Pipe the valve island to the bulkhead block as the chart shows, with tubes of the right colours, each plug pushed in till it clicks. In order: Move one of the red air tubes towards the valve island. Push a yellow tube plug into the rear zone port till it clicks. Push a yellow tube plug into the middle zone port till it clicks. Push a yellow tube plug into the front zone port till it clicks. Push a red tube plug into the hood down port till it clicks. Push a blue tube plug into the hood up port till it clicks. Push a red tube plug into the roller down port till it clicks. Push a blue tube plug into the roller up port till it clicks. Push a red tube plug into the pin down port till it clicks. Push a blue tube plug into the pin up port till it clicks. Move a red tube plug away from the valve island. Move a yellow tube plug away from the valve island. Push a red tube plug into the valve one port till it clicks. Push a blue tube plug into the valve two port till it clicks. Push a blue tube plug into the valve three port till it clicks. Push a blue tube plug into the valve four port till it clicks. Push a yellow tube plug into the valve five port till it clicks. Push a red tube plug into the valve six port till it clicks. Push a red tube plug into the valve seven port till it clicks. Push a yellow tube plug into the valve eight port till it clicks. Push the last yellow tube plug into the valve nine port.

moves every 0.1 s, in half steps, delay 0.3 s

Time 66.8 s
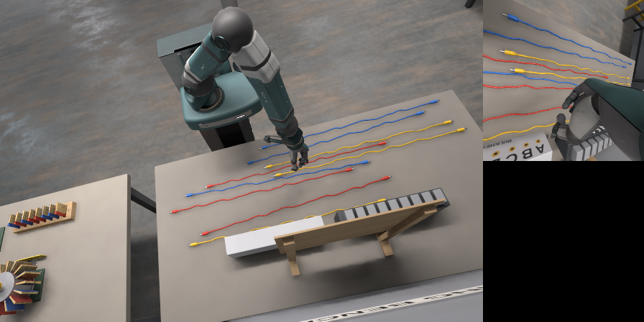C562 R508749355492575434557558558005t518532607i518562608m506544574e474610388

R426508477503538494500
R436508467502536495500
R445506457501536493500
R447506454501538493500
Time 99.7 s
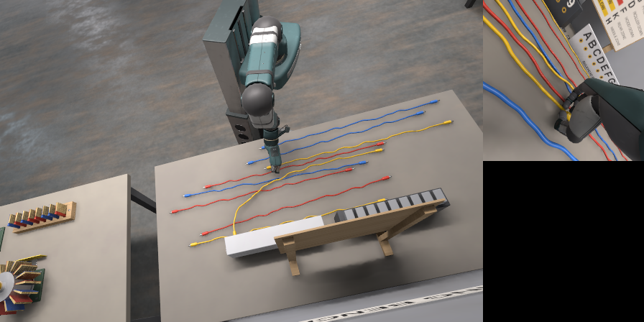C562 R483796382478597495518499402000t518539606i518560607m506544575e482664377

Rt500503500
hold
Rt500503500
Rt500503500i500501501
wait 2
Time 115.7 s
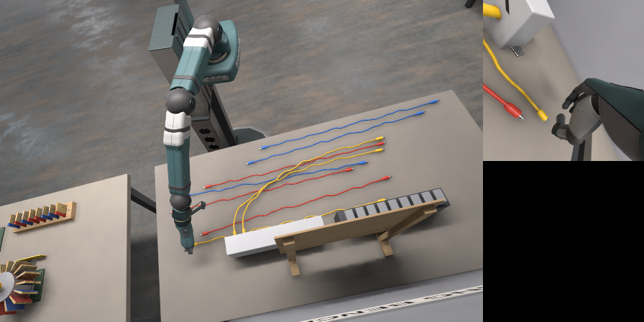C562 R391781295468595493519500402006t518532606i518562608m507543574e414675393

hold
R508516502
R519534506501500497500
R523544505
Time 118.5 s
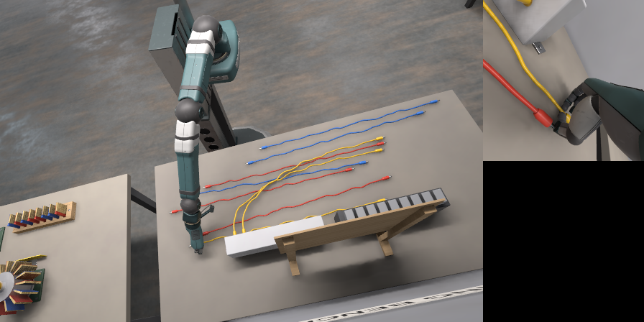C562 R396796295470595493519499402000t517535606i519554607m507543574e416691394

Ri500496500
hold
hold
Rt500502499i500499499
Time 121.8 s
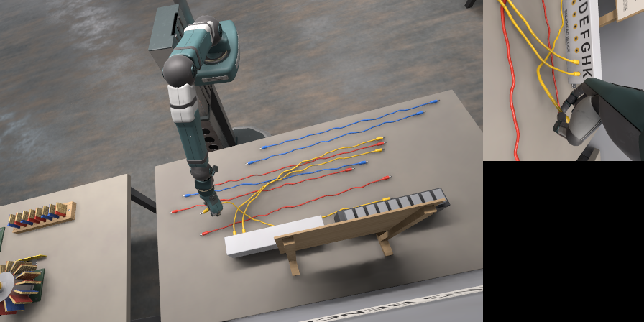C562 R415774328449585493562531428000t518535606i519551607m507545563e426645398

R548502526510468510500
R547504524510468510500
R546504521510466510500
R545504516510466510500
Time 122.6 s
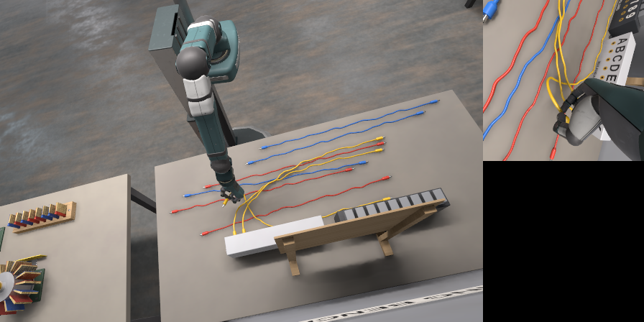C562 R435774338442578477581551471000t518535607i519551608m507545563e438641399

R541518487509466509500
R543524470509466509500
R543532454509466509500t501509495i502491494
R535534444508474507500t501511494
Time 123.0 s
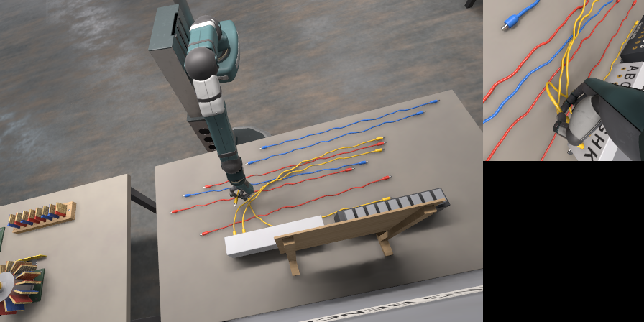C562 R444776339444576468581558495000t518535607i519551608m507545563e444643399

R523526442t501512494i502489493
R515516444500496500500t501514493i503488492
R511510453t501515492i503487491
R508506464t502516491i503486490
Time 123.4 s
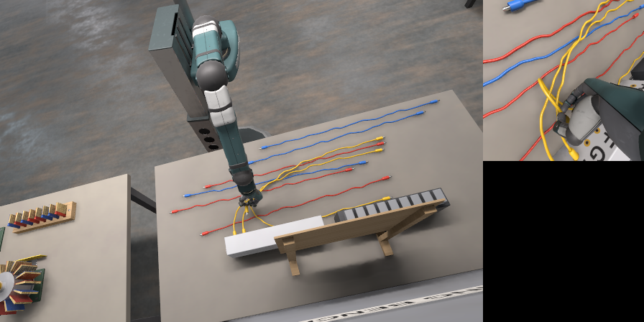C562 R453783329448576460576562518000t518535607i519551608m507545563e449655395

R506502474
R503502485
hold
Rt501514492i503488491
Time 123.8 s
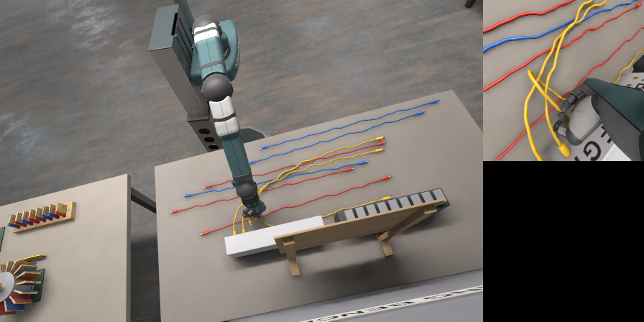C562 R455785319448576460576562520000t518535607i519551608m507545563e449666394

Rt501510495i502491494
Rt500508496i501493496
hold
hold
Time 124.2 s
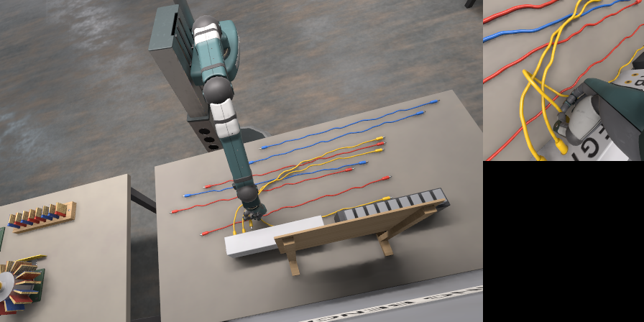C562 R456785317448575460576562520000t518535607i519551608m507545563e449668393

Rt500508496
hold
hold
R501500497497502499500
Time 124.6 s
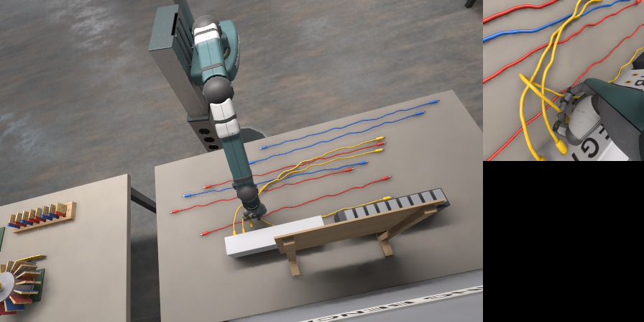C562 R456785317448575460576562519000t518535607i522551608m507545563e449668393

hold
R503498496495502498500
R504498495489502497500
R506500494484504495500
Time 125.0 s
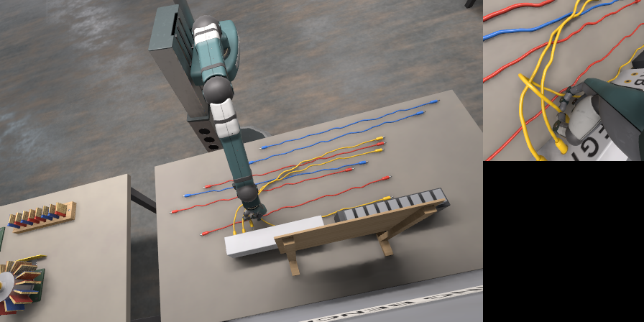C562 R456785317448575459576562518000t518535607i522551608m507545563e449668393

R507500492481506494500
R505500493484506495500
R504500495489504497500
R504500498494502497500
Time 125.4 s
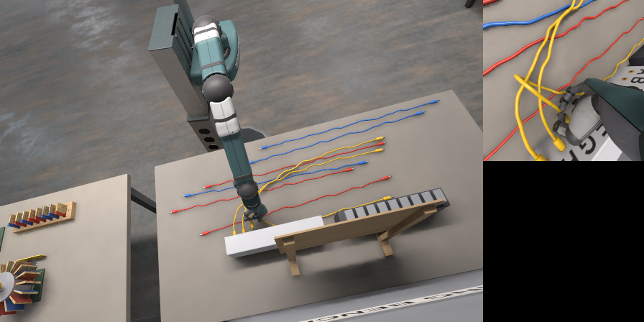C562 R457785315449573454578562511000t518535607i522551608m507545563e450666394

hold
R502498495497500499500
R501498490
R501500490500500500500
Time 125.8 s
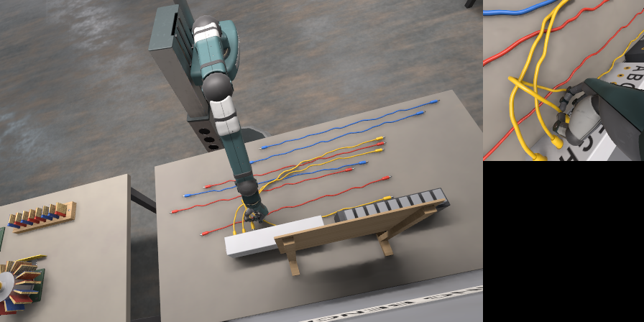C562 R457785314450571450580560504000t518535607i523551608m507545563e450664394

R501502493
R502502495
R502500492
hold
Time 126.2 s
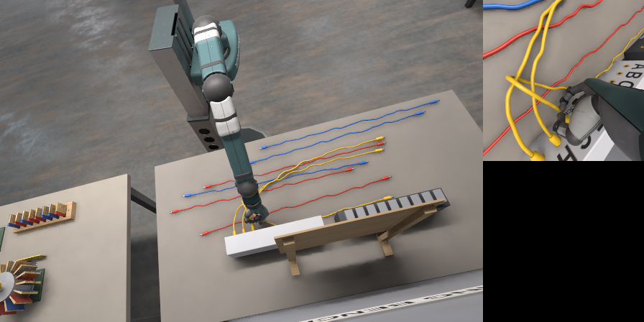C562 R458785312450570450580560504000t518535607i523551608m507545563e450665394

Rt500510495i498492494
Rt500511494i499490493
Rt500513493i499489492
Rt501514492i501488491
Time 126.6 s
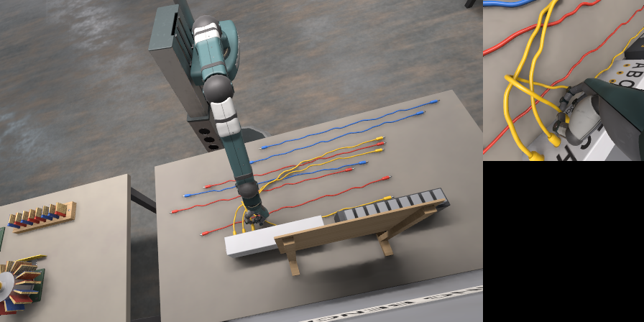C562 R458785312450570450580560504000t518535607i522551608m507545563e450666394

Rt501515492i502487491
R500498496t502518489i503484488
R501498490t502520487i504482486
R502498487
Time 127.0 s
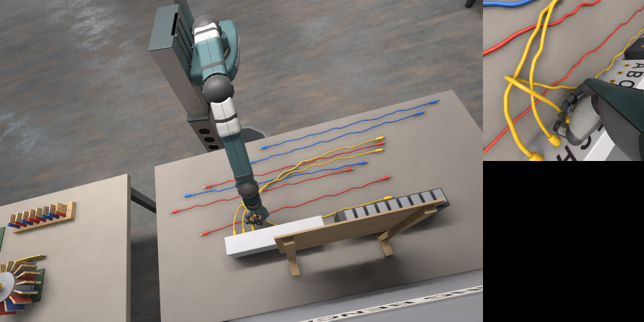C562 R458785312450570450580560504000t518535607i519551608m507545563e450666394

R503496485
R502498483
R503496480t502520488
R504496477
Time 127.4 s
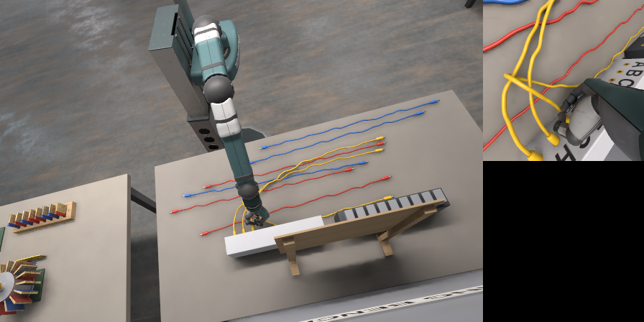C562 R458785311450570450580560504000t518535606i520551608m507545563e450667394

R506494474
R505496477
R504494477
hold
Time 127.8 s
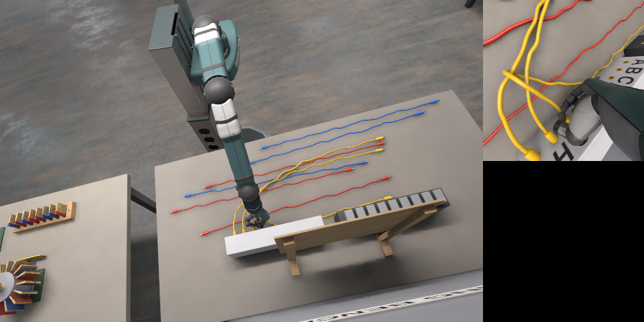C562 R458785309450571450580560504000t518535606i520551607m507545563e450669393

R502496487
R501496497
R498498505
R497500511
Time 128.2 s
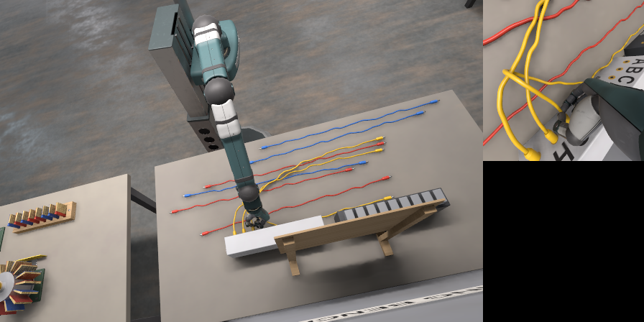C562 R458785309450571450580560504000t518535606i520551607m507545563e450670393

R498500508
hold
Ri504481485
hold
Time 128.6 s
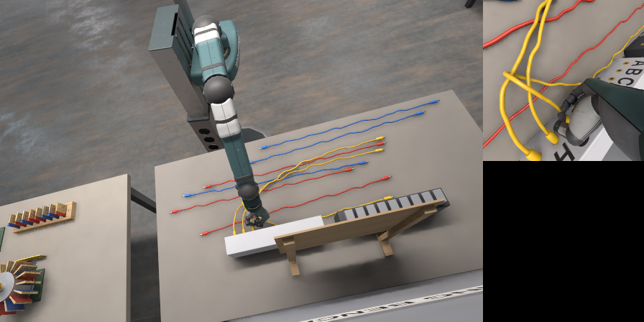C562 R458785310450570449580560504000t518536607i519551608m507545563e450667394

Ri504482486
Rt502514492i503489491m500499503
Rt501504497i500502497m500498507
Rt500497500i499510500m499499507
Rt500496500i499511500
Ri499509501m500500502
Rt501497500i500503500m500500502
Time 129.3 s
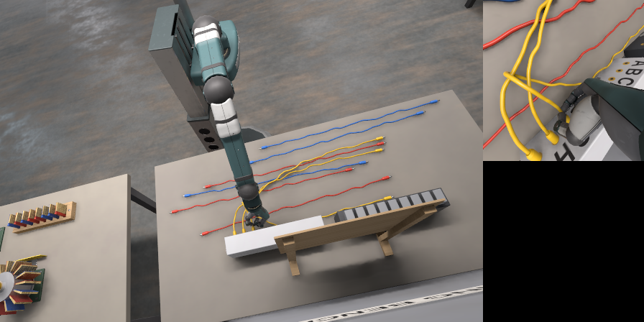C562 R458785310450570450580560504000t517536606i519553607m507543567e450667394

Rm500500502
R501498502i500499500m500500504
R505488509t500501500
R508476514499502498500
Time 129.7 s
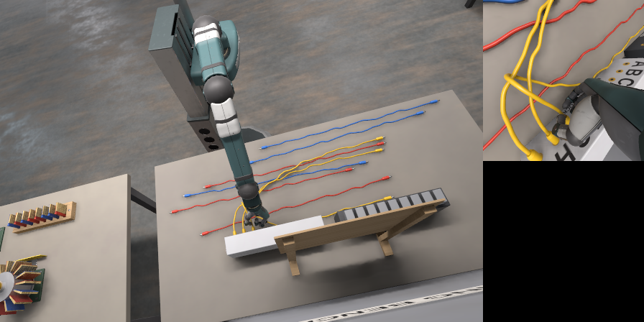C562 R458785310450570450580560504007t517531606i518563608m506543571e450667394

R503462521498506496500
R493456529496514493500t500501500
R477460529497524490500
R464468522496530489500
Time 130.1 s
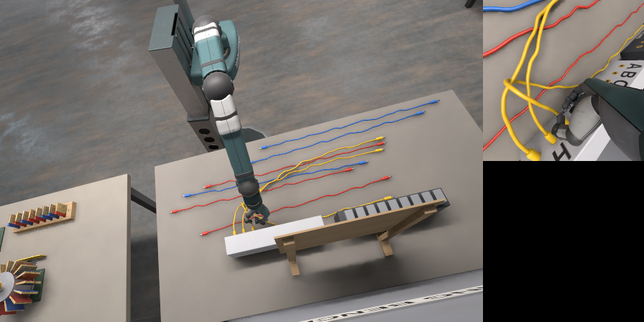C562 R459782313450570450580559503006t518531606i518562608m506543574e450663394

R457480512495532487500
R453488505495532487500
R451494497495532487500
R451498493495532487500
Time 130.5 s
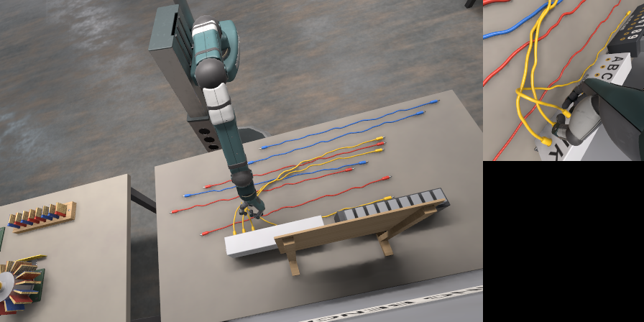C562 R454774318447573457584553486006t518532607i518562608m506543574e448651396

R450502491493532488500
R450504491493532488500
R451504490492532486500
R450504488492532486500
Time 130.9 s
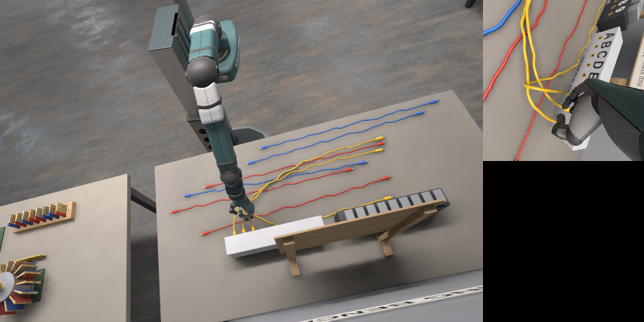C562 R443773318445577467582544464006t518532606i518562608m506543574e443649396

R449506487494532485500
R450508484492532486500
R450508484492530486500
R450508484492530486500
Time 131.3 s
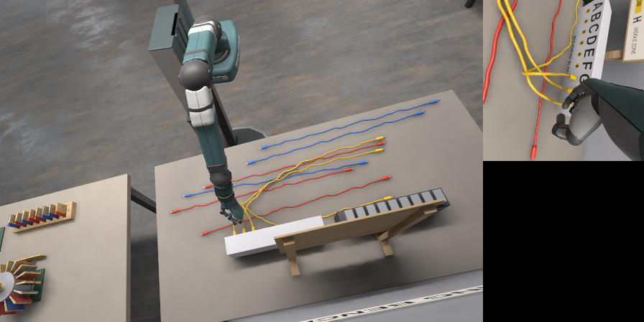C562 R433774316446581476575533443006t518532606i518562608m506543574e437650396

R448508485492530486500
R450508484491532484500
R449510482490530485500
R447510483490530485500
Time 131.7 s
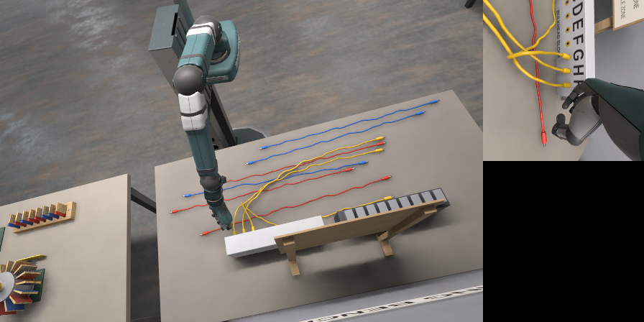C562 R423776313451585484562522425006t518532606i518562608m506543574e431653394

R447510483490530485500
R450510484490528485500
R457510485491524487500
R465506487494518489500
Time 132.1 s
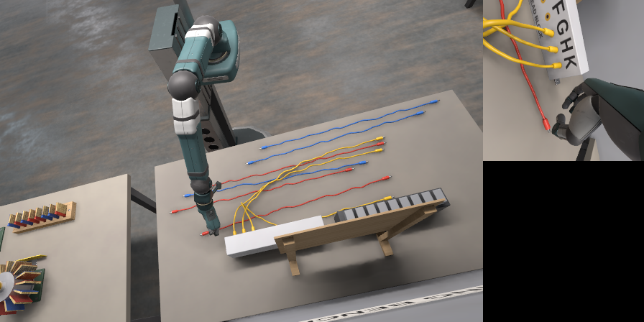C562 R412778309458590489545510411006t518532606i518562608m506543574e425657394

R477504492496512493500
R485502494495508496500
R493502499
hold
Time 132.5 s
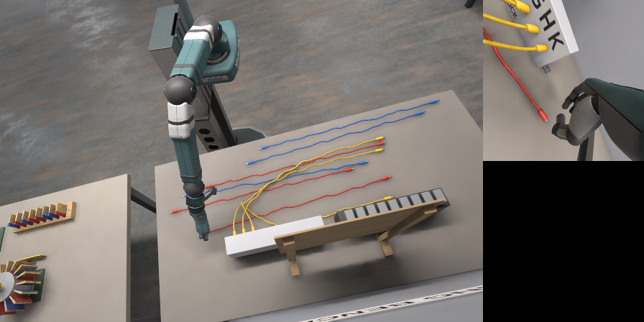C562 R404780306464593490530502405006t518532606i518562608m506543574e420662394

R500500500500500500500
hold
R501502502
R508512502
R516524505501500497500
R523536508
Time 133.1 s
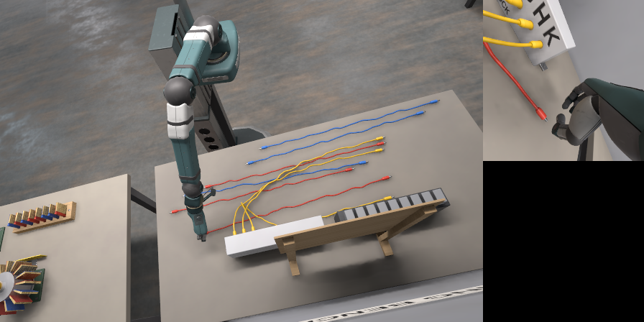C562 R403781306465593490528500404006t518532606i518562608m506543574e419663394

R524542507501500497500
R517542507501500497500
R511536503
R505530502
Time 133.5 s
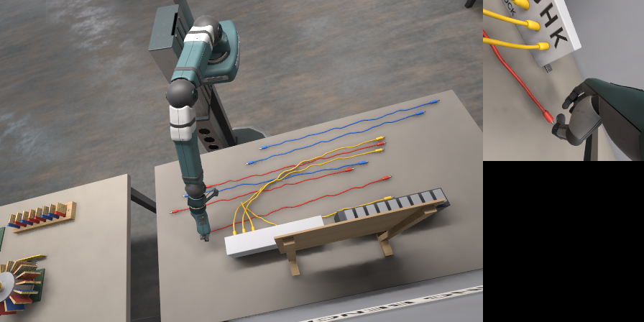C562 R405785307466594490528500404006t518532606i518562608m506543574e420666393

R503524501
R502516499
R500514500
R500508500
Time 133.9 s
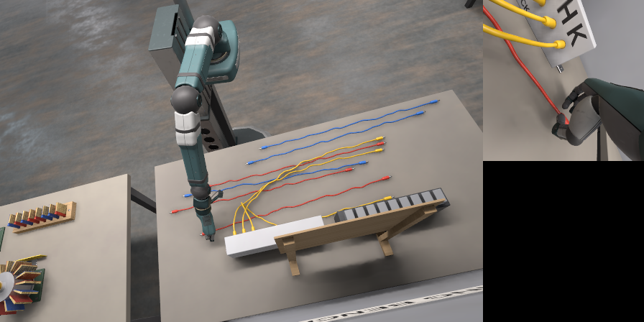C562 R408794308468594491528500404006t518532606i518562608m506543574e421673392

R500508500
Rt500504500i500496501
R499508503
Ri500496501
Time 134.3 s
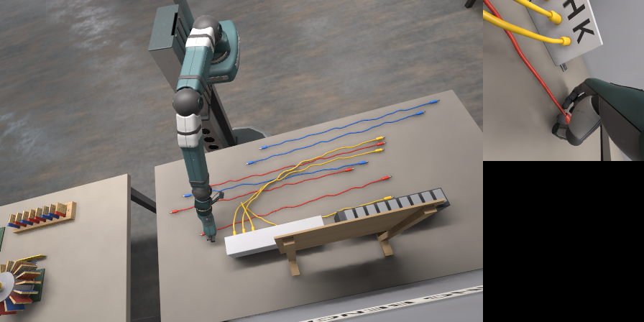C562 R408796308468594490528499404005t518532606i518561607m506543574e421675392

Rt500502500i500496501
Rt500502500i500496501
Ri500496501
Rt500497500i500496500
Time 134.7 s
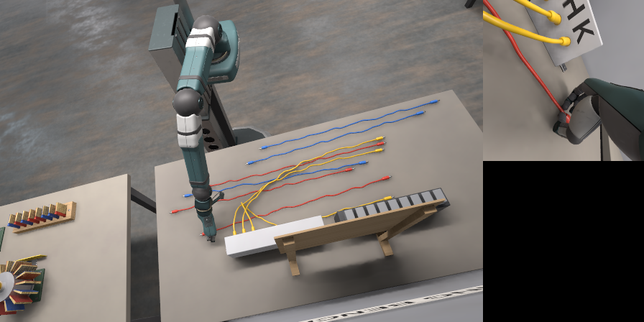C562 R408796307468594490528499404000t517535606i518558607m506543574e421676392

Ri500495500
hold
Ri501496500
Ri501496500
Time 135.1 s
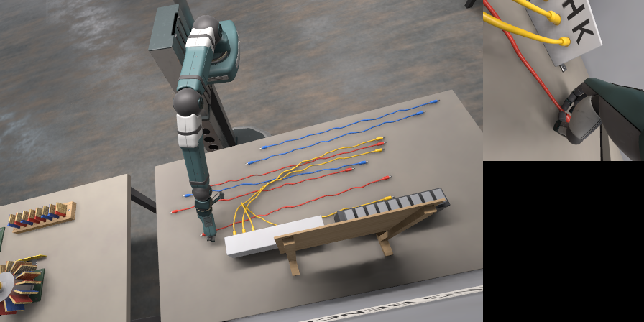C562 R408796307468594490528499404000t517536606i519555608m506543574e421675392

hold
Rt500503499i500498499m500501499
Rt500507497i500496497m500500497
Rt501510496i501493496
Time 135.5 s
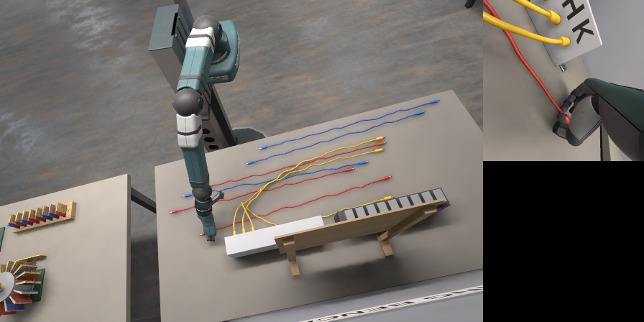C562 R408796307468594490528499404000t518533606i519552607m506543574e421676392

Rm500500497
Rm500500497
Rm500500497
Rm500500497
